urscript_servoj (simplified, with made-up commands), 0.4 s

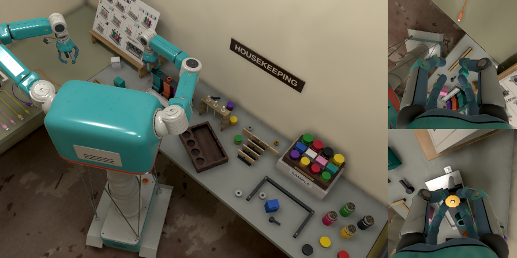R joints 83 21 -66 68 78 -91 157, 530 -40 140, 5 0 -100, -8 -100 0, 21, tips 0 -17 122, 18 0 123, 0 18 123, -17 0 122. L joints 103 88 -88 122 -69 85 106, 369 321 270, -1 -1 -100, 60 80 -1, 35, tips 0 24 123, 24 0 123, 0 -24 123, -24 0 123. Torso joints 429. Base. Camera -757 -468 1545, 55 8 -83, 19 -98 4
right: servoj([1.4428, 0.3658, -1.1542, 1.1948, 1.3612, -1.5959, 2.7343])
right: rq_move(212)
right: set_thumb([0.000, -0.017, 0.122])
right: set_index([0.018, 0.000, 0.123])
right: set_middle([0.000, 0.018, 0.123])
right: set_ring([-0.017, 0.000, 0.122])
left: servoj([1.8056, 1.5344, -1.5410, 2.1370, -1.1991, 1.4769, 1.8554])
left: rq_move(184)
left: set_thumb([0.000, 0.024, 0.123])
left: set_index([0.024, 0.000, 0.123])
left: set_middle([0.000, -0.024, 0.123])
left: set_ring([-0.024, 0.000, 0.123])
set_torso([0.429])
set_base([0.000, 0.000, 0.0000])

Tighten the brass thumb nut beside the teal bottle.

right: servoj([1.4430, 0.3631, -1.1539, 1.1900, 1.3592, -1.5962, 2.7479])
right: rq_move(195)
right: set_thumb([0.000, -0.021, 0.122])
right: set_index([0.022, 0.000, 0.123])
right: set_middle([0.000, 0.022, 0.123])
right: set_ring([-0.021, 0.000, 0.122])
left: rq_move(185)
set_base([0.000, 0.000, 0.0002])
